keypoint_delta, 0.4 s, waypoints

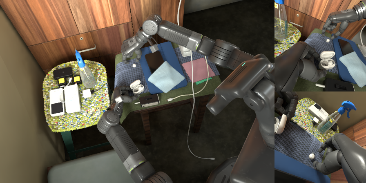R -110 1081 771, -1 100 0, -98 -1 -22, 17, tips 15 25 124, 15 69 125, 6 44 71, -10 39 64, -21 39 59. L -101 1090 610, 72 53 45, 55 -5 -83, 12, tips 15 -28 124, 15 -66 125, 6 -45 62, -10 -43 56, -22 -42 51. Camera 1633, -7 87 49, 100 8 0

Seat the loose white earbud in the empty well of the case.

R504491491502500499493498499t500500500i500501500m500500503r500501502l500500500 L500500500493501510507500490t500491498i501508498m500500500r500501500l500500500
